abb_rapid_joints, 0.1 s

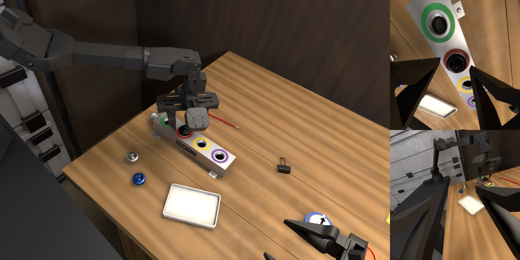R joints 10 6 130 90 81 46, 340 -217 195, -6 99 -11, 100 6 -3, 66. L joints 38 46 51 1 84 -87, 492 126 64, -2 0 -100, 82 -58 -2, 49. Camera 113 -192 610, 53 40 -74, 68 -73 9
T_ROB_R: MoveAbsJ [9.9,5.8,130.2,90.2,81.3,45.8], vmax, fine, tool0;
T_ROB_R: g_MoveTo 66.0;
T_ROB_L: MoveAbsJ [38.3,46.1,51.2,0.6,83.6,-87.0], vmax, fine, tool0;
T_ROB_L: g_MoveTo 48.7;

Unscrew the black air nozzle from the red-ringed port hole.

T_ROB_L: MoveAbsJ [38.3,46.1,52.2,0.6,82.2,-109.5], vmax, fine, tool0;
